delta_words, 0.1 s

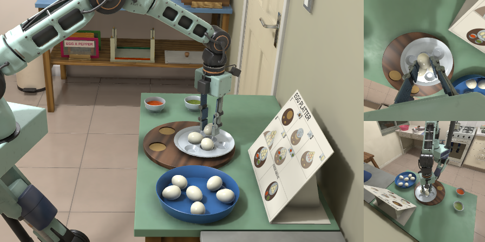R 120 743 1349, 1 100 1, 72 0 -70, 36. Camera 819, 2 48 88, 100 -5 0

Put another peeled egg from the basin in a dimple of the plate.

R down 4 near 1 close 1
